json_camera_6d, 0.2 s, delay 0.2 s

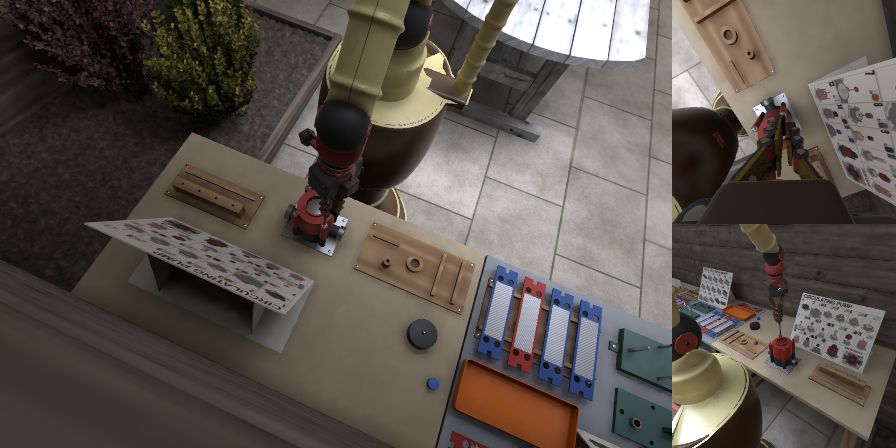R -16 -33 820, -10 41 91, -73 59 -35, 4. Base. Camera 1756, 8 -42 -91
{"arm": {"position": [-0.016, -0.033, 0.820], "rotation": [0.682, 0.691, -0.241, -0.725, 0.594, -0.348], "gripper": 0.004}, "base": [0.000, 0.000, 0.000]}

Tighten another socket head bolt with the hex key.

{"arm": {"position": [-0.014, -0.037, 0.822], "rotation": [0.983, -0.101, 0.152, 0.155, 0.902, -0.403], "gripper": 0.000}, "base": [0.000, 0.000, 0.000]}
